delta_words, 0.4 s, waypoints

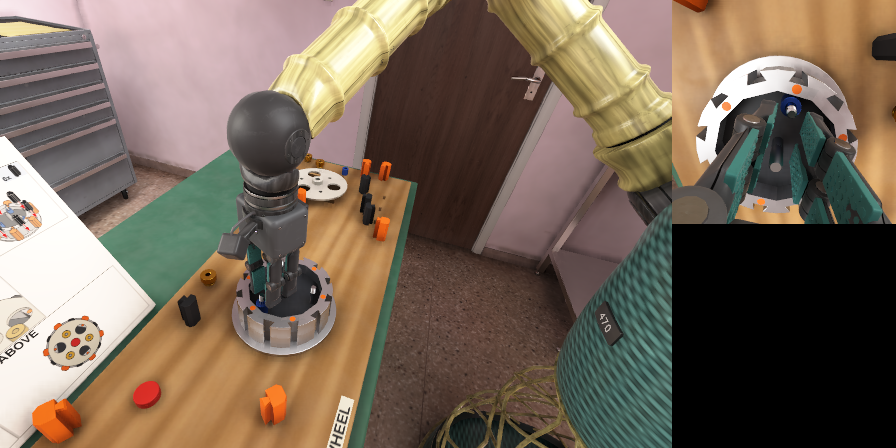R -55 368 328, 0 100 0, -72 0 70, 24. Camera 463, 6 60 80, 99 -10 0

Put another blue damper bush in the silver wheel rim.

R left 24 up 36 away 55 cw 26 open 14
